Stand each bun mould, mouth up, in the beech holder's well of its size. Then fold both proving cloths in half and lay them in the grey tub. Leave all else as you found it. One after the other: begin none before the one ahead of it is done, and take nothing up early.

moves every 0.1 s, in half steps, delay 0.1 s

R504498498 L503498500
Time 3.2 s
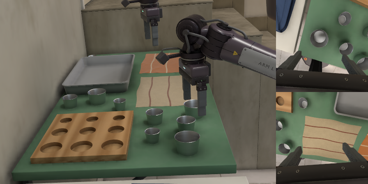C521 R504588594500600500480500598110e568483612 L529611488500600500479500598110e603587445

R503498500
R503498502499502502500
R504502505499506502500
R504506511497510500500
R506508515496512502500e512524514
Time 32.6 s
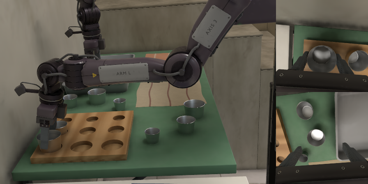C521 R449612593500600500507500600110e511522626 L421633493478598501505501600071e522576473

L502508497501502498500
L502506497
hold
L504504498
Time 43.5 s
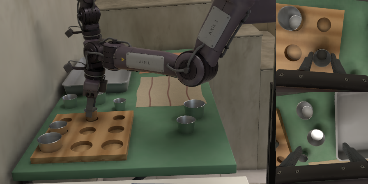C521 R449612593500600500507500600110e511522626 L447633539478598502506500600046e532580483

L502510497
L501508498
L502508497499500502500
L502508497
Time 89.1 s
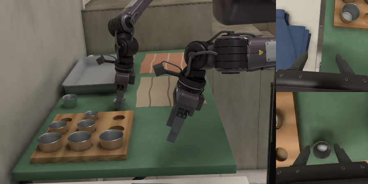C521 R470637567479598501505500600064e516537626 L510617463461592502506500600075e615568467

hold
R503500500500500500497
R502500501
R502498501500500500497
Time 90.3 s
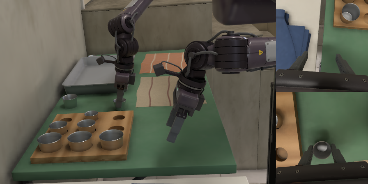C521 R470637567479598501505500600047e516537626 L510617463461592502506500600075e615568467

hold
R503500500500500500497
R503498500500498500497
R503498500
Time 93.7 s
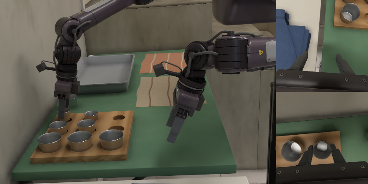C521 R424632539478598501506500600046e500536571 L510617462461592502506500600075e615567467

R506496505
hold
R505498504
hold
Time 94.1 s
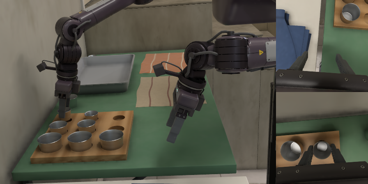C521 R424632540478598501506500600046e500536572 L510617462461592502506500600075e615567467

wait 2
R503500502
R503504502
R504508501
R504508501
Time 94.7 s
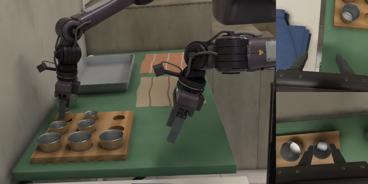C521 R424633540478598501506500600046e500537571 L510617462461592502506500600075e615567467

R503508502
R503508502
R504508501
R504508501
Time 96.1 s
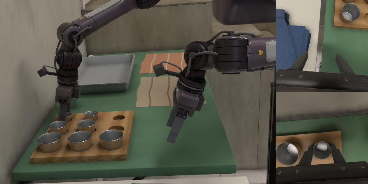C521 R424636540478598501506500600046e502538566 L510617462461592502506500600075e615567467

R504498501499500502500
R504498501
hold
hold
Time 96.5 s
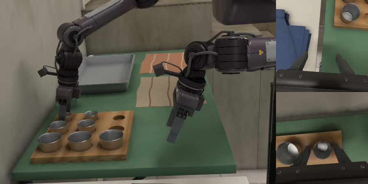C521 R424636540478597501506500600063e501538568 L510617462461592502506500600075e615567467

hold
hold
R505490504
R505480504
R503468502
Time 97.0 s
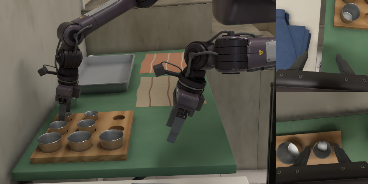C521 R424634540478597501506500600063e501537571 L510617462461592502506500600075e615567467

R505458504
R503448512
R501448528500500500506
R499464554
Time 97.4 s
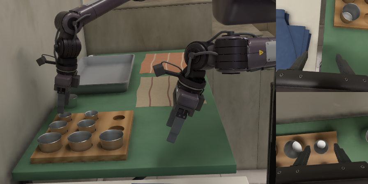C521 R424624543477597501506500600063e498532580 L510617462461592502506500600075e615567467

R498484576500500500511
R496496588
R495498589498500499516
R496498585e505490544
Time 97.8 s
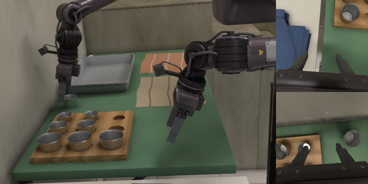C521 R422622561478597501506500600079e499531595 L510617462461592502506500600075e615567467

R497498583501500498504
R496500578
R497508570
R498524552
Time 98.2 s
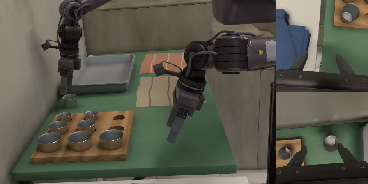C521 R421623578478598501506500600083e501530603 L510617462461592502506500600075e615567467

R501538531
R502542514
R502540504
R501532498
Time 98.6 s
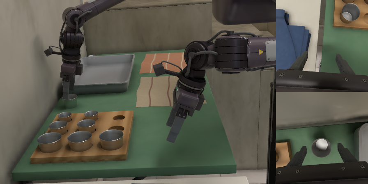C521 R421632582479598501506500600083e501534600 L510617463461592502506500600075e615567467

R504526498
R504518498
R504512501
hold
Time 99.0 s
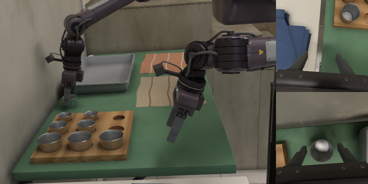C521 R421637582479598502506500600083e501537597 L510617462461592502506500600075e615567467

R502500501
hold
hold
hold
hold
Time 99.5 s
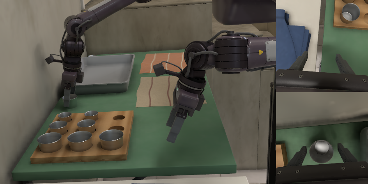C521 R421637582479598502506500600083e501538596 L510617462461592502506500600075e615567467

R504496498
hold
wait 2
R503498500500500500497
hold
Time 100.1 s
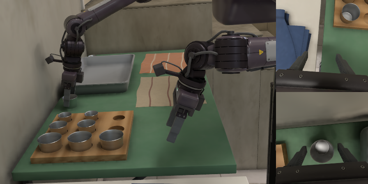C521 R420637582479598502506500600083e501538596 L510617462461592502506500600075e615567467

hold
R504498501
R504498501499500502497
hold
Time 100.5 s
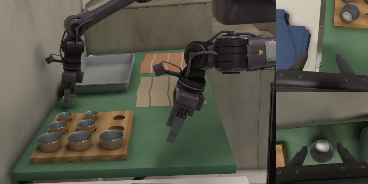C521 R421637582478598501506500600077e502538597 L510617462461592502506500600075e615567467

R504498501500500500497
hold
R503498500500500500497
hold
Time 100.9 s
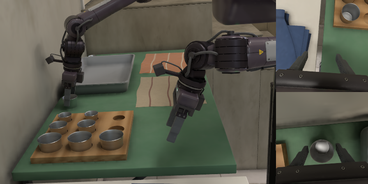C521 R421637582478598501506500600071e502538596 L510617462461592502506500600075e615567467

R503498500500500500497
hold
R504496501500500500497
hold
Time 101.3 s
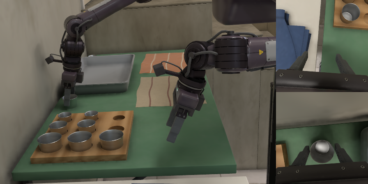C521 R421637582479598501506500600065e501538596 L510617462461592502506500600075e615567467

R503498500502500501497
R503498500
R503498500500500500497
hold
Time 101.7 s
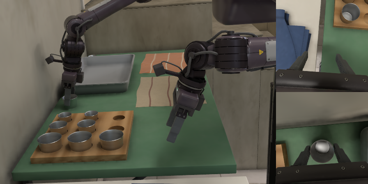C521 R420637582478598502506500600059e501538596 L510617462461592502506500600075e615567467

R504498501500500500497
hold
R504498501500500500497
hold
R503498500500500500497
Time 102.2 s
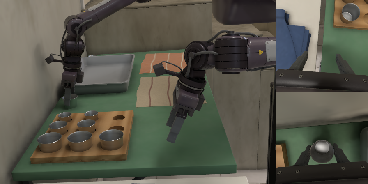C521 R421637582478598502506500600057e501538596 L510617462461592502506500600075e615567467

hold
hold
R504490501
R504478501
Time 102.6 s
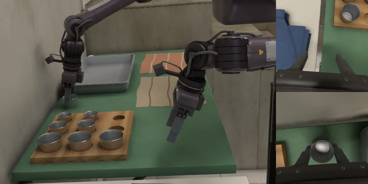C521 R421637582479598502506500600057e501537597 L510617462461592502506500600075e615567467

R503464500
R505454496
R510444490
R519442479e501464531
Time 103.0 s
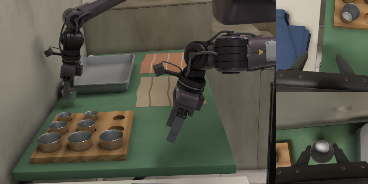C521 R421627581478598502506500600057e502532603 L510617462461592502506500600075e615567467

R535460457e503478525
R551482436e507494518
R556496427
R554498426
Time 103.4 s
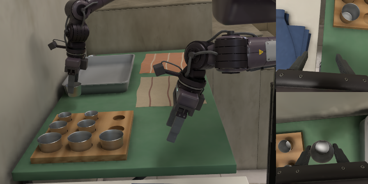C521 R430622569478598502506500600057e503530608 L510617463461592502506500600075e615568467

R555498424
R555496424
R556498427
R556498427
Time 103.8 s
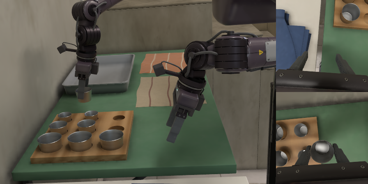C521 R442622552478598502506499600057e502532605 L510617462461592502506500600075e615568467

R556498427499498502500e493506472
R556498427
R554496426
R554498426
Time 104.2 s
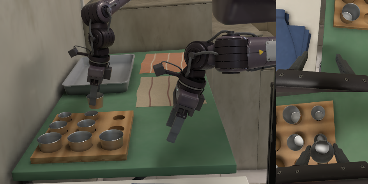C521 R454621535477597501505500600057e501534598 L510617462461592502506500600075e615567466

R552498432
R547498438
R544502443
R539508452e497506460
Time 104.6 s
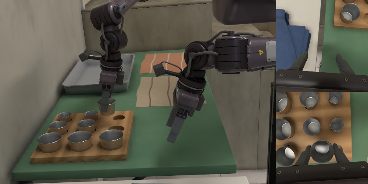C521 R464621522478597501505500600057e500536591 L510617462461592502506500600075e615567466

R527520468
R516530482
R508534493
R503528500
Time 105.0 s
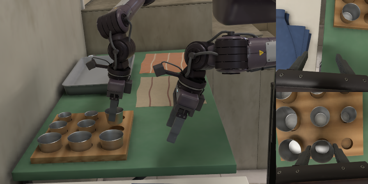C521 R469628515478597501505500600057e501540583 L510617462461592502506500600075e615568467

R502520501
R504514501
hold
R502500501
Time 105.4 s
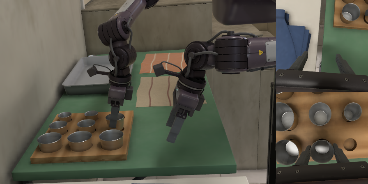C521 R469631515478597501505500600057e501542583 L510617462461592502506500600075e615568467

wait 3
R503498502
R503500502
R503504502
R500508503
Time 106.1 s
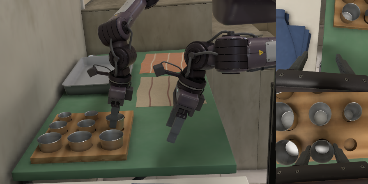C521 R469632515478597501505500600057e501542583 L510617462461592502506500600075e615568467

R500508503
R502508501
R502510501
R502510501
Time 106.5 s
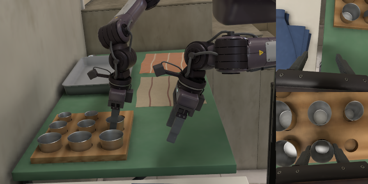C521 R468634515478597501505500600057e502543582 L510617462461592502506500600075e615568467

R502510504
R502508504
R503506502
R502506501
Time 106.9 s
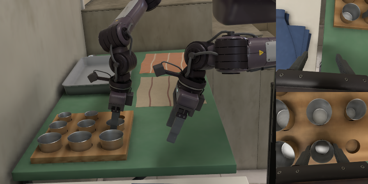C521 R468636515478597501505500600057e502544582 L510617462461592502506500600075e615568467

R502498501
hold
hold
hold
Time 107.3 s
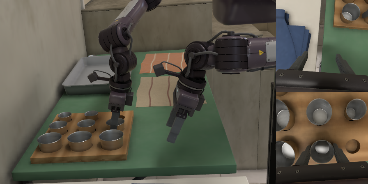C521 R468636515478597501505500600057e502544582 L510617462461592502506500600075e615568467

hold
R503498502500500500497
R503498502500500500518
hold
hold
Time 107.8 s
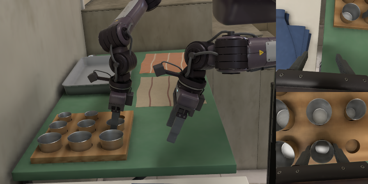C521 R469636515478597501505500600057e502544582 L510617462461592502506500600075e615568467

hold
hold
hold
R502500501
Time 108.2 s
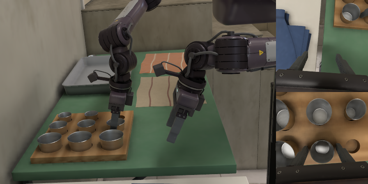C521 R468636515478597501505500600075e502544582 L510617462461592502506500600075e615568467

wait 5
R500498503
hold
hold
hold
R502492501
R502480501
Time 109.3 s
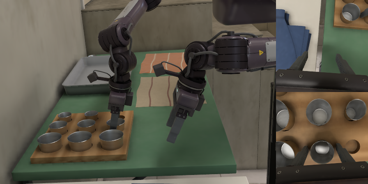C521 R468636516478598501505500600075e502544582 L510617462461592502506500600075e615568467

R502468501
R502456504
R500444510
R496440522
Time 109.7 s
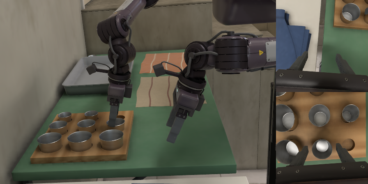C521 R468626516478597501505500600075e501540585 L510617462461592502506500600075e615568467

R488456549
R482474574499502502500e502480564
R477488586e507482573
R478494589500500503500
